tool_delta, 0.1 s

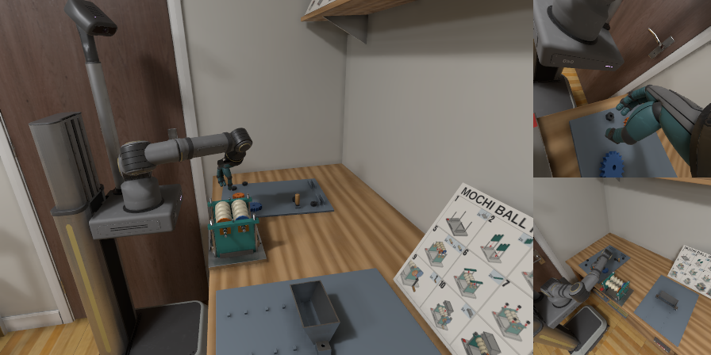R -171 442 1064, 0 100 0, -60 0 80, 35, tips 13 16 104, 20 63 105, 6 63 105. Base. Camera 1391, -2 37 93, 100 5 0

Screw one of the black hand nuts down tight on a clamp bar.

R481548545500499482501t500500500i500500500m500500500 B500500500
